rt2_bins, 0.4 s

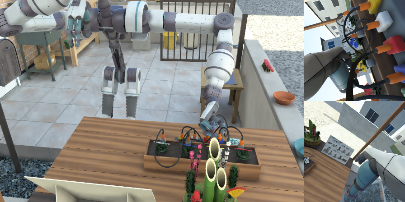R 598 69 566, 1 0 -100, 100 0 1, 119, tips 21 -14 152, 30 130 154, 6 130 155. L 663 695 166, 72 61 -31, -66 75 -7, 2, tips 24 -41 133, 27 -69 136, 9 -56 78. Camera 1709 598 926, -85 -17 -50, -19 98 -2

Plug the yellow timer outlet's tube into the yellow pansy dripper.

0 128 128 128 128 128 128 0 128 128 128 128 128 128 128 128 128 122 119 124 129 129 127 255 128 128 128 129 129 128 128 128 128
